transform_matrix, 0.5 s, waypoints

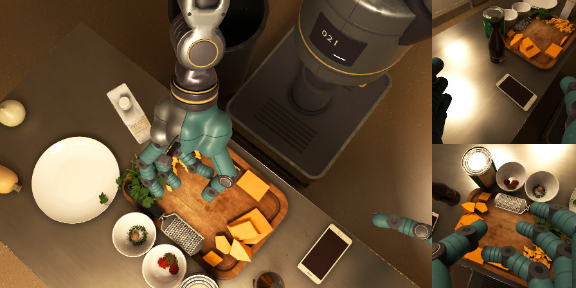R 732 -34 234, 46 28 -84, 31 -94 -15, 50, tips 0 -45 232, 37 57 235, 0 34 235, -37 -28 207. L 612 419 214, 53 -64 -56, -77 -64 0, 202, tips 0 120 232, 37 -117 234, 0 -117 234, -37 -117 234. Camera 802 91 1109, -19 -15 -97, -63 77 1
right matrix: 0.833 0.307 0.460 0.732 0.191 -0.940 0.282 -0.034 0.519 -0.147 -0.842 0.234; gripper: 0.050; thumb: 0.000 -0.045 0.232; index: 0.037 0.057 0.235; middle: 0.000 0.034 0.235; ring: -0.037 -0.028 0.207
left matrix: 0.360 -0.766 0.532 0.612 -0.423 -0.643 -0.639 0.419 0.832 0.005 -0.555 0.214; gripper: 0.202; thumb: 0.000 0.120 0.232; index: 0.037 -0.117 0.234; middle: 0.000 -0.117 0.234; ring: -0.037 -0.117 0.234

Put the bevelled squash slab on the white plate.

right matrix: 0.784 -0.109 0.611 0.706 -0.101 -0.994 -0.048 0.042 0.612 -0.024 -0.790 0.173; thumb: 0.000 -0.045 0.233; index: 0.037 0.058 0.235; middle: 0.000 0.034 0.234; ring: -0.037 -0.032 0.198
left matrix: 0.358 -0.768 0.531 0.612 -0.423 -0.641 -0.641 0.419 0.832 0.005 -0.554 0.214
